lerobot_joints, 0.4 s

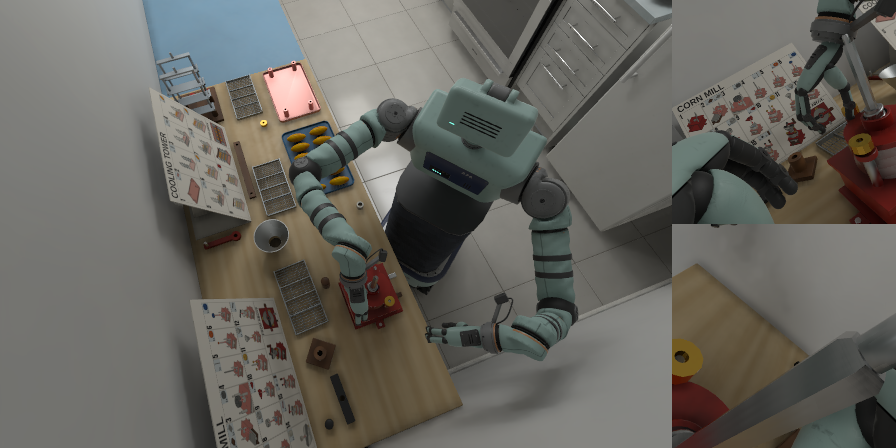R joints 95 46 -56 92 97 -85 52, 604 -27 143, 0 0 -100, 78 63 0, 35, tips 16 15 105, 18 62 105, 3 63 105. L joints 59 48 -3 106 114 -101 43, 549 162 182, -5 -42 -91, -75 62 -25, 32, tips 13 -17 105, 18 -62 105, 3 -61 105. Torso joints 148. Base. Camera 743 21 1047, -31 -24 -92, -55 83 -3
{"right_j1.pos": 95.0, "right_j2.pos": 45.6, "right_j3.pos": -55.6, "right_j4.pos": 91.6, "right_j5.pos": 97.4, "right_j6.pos": -85.1, "right_j7.pos": 52.2, "right_grip.pos": 44, "right_thumb_x.pos": 16.2, "right_thumb_y.pos": 14.5, "right_thumb_z.pos": 105.0, "right_index_x.pos": 18.1, "right_index_y.pos": 62.2, "right_index_z.pos": 104.9, "right_middle_x.pos": 3.3, "right_middle_y.pos": 62.6, "right_middle_z.pos": 105.4, "left_j1.pos": 58.6, "left_j2.pos": 47.6, "left_j3.pos": -2.7, "left_j4.pos": 106.2, "left_j5.pos": 113.8, "left_j6.pos": -100.9, "left_j7.pos": 42.8, "left_grip.pos": 40, "left_thumb_x.pos": 12.8, "left_thumb_y.pos": -16.9, "left_thumb_z.pos": 104.6, "left_index_x.pos": 17.9, "left_index_y.pos": -61.7, "left_index_z.pos": 105.1, "left_middle_x.pos": 3.1, "left_middle_y.pos": -61.3, "left_middle_z.pos": 105.3, "t1.pos": 147.6, "forward.pos": 0.0, "left.pos": 0.0, "turn_left.pos": 0.0}

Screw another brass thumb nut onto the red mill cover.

{"right_j1.pos": 94.2, "right_j2.pos": 46.5, "right_j3.pos": -54.4, "right_j4.pos": 88.8, "right_j5.pos": 98.1, "right_j6.pos": -84.2, "right_j7.pos": 47.7, "right_grip.pos": 37, "right_thumb_x.pos": 10.6, "right_thumb_y.pos": 19.9, "right_thumb_z.pos": 104.1, "right_index_x.pos": 18.0, "right_index_y.pos": 61.8, "right_index_z.pos": 104.9, "right_middle_x.pos": 3.3, "right_middle_y.pos": 62.6, "right_middle_z.pos": 105.3, "left_j1.pos": 58.6, "left_j2.pos": 47.7, "left_j3.pos": -2.7, "left_j4.pos": 106.3, "left_j5.pos": 113.9, "left_j6.pos": -100.9, "left_j7.pos": 42.9, "left_grip.pos": 39, "left_thumb_x.pos": 12.9, "left_thumb_y.pos": -16.9, "left_thumb_z.pos": 104.6, "left_index_x.pos": 17.9, "left_index_y.pos": -61.8, "left_index_z.pos": 105.1, "left_middle_x.pos": 3.1, "left_middle_y.pos": -61.0, "left_middle_z.pos": 105.4, "t1.pos": 147.6, "forward.pos": 0.0, "left.pos": -0.1, "turn_left.pos": 0.0}
